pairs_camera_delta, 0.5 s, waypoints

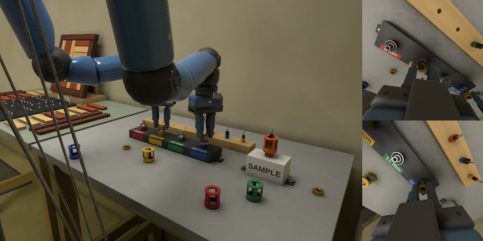R 74 42 796, 0 96 30, 92 -12 38, 24. L -69 14 903, -1 95 30, 98 7 -20, 29. Base. Camera 1203, 0 -95 -30

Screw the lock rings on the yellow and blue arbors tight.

R: position x=+0 y=+6 z=+1 rotation rx=+0.0 ry=+0.9 rz=+0.3 grip=-24 | L: position x=+0 y=+2 z=+0 rotation rx=+0.0 ry=+0.7 rz=+0.2 grip=-29 | base forward=+0 left=+0 turn_left=+0.0
